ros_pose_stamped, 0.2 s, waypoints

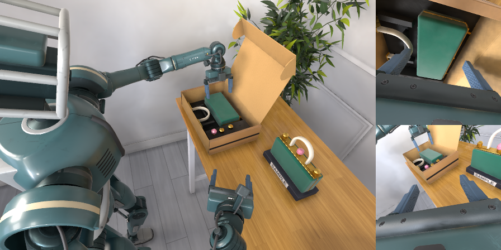R 463 -122 199, 38 87 -31, 91 -40 0, 86. L 591 374 101, 4 -27 -96, 99 15 0, 110. Base. Camera 285 -415 777, 12 67 -73, 98 -21 -2
right_pose: {position: {x: 0.4633, y: -0.1225, z: 0.1990}, orientation: {x: -0.678, y: -0.442, z: -0.491, w: 0.320}}
right_gripper: {position: 0.0855}
left_pose: {position: {x: 0.5911, y: 0.3741, z: 0.1014}, orientation: {x: 0.645, y: 0.752, z: -0.089, w: 0.102}}
left_gripper: {position: 0.1096}
base: {forward: 0.0000, left: 0.0000, turn_left: 0.000}

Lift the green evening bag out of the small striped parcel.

right_pose: {position: {x: 0.4628, y: -0.1218, z: 0.1995}, orientation: {x: -0.678, y: -0.444, z: -0.491, w: 0.320}}
left_pose: {position: {x: 0.5901, y: 0.3692, z: 0.0464}, orientation: {x: 0.648, y: 0.749, z: -0.086, w: 0.107}}
base: {forward: -0.0001, left: 0.0000, turn_left: 0.000}
